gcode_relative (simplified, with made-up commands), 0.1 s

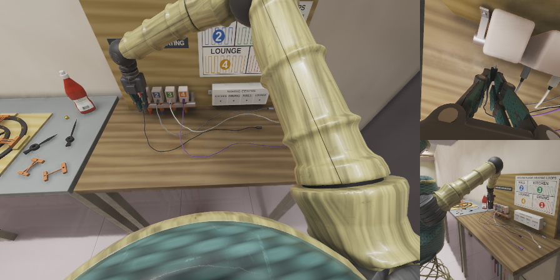R 801 149 111, 0 0 -100, -17 -99 0, 11. Base. Head -12 49. Camera 126 -17 594, 64 -14 -76, -22 -98 0

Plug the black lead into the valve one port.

G91 G1 X2.2 Y0.0 Z-0.8 A0.0 B0.0 C0.0 S0.0
